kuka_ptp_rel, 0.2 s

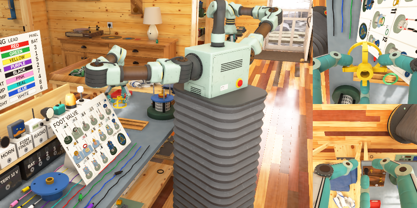R joints -8 117 15 98 -100 112 67, 371 -499 1172, 0 0 -100, 0 100 0, 30, tips 0 -23 146, 20 12 147, -20 12 147. L joints 102 78 -95 132 -121 115 87, 330 358 1023, 0 0 -100, 34 94 0, 51, tips 0 34 137, 28 -15 136, -30 -17 136. Torso joints 396. Base. Camera -996 1149 1601, 74 -57 -36, -61 -79 -1

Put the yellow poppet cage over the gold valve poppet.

R: PTP_REL {A1 0.30, A2 0.00, A3 -0.09, A4 0.14, A5 -0.05, A6 0.16, A7 0.01}
R: GRIP(30.1)
L: PTP_REL {A1 -0.60, A2 -8.25, A3 1.15, A4 -2.55, A5 1.14, A6 -0.67, A7 5.03}
L: GRIP(47.4)
